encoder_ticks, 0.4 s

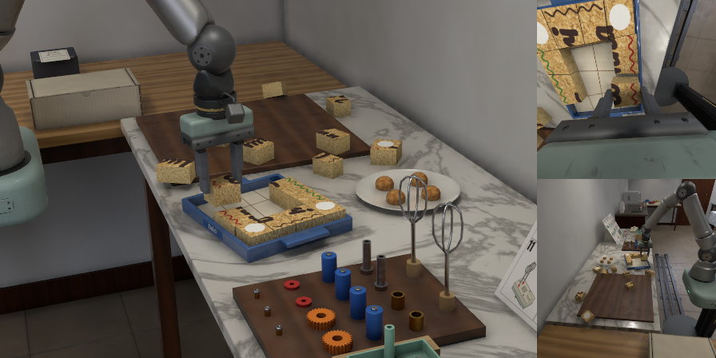R joints 30 27 -6 115 4 39 -140, 415 -259 879, 0 0 -100, -98 -20 0, 48. Torso joints 488. Base. Camera 112 -1574 1441, 26 89 -38, 95 -30 -5
2389,2350,1983,3358,2098,2488,455,48,488,0,0,2048

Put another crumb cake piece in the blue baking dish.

2394,2376,1988,3362,2101,2458,452,47,488,0,0,2048
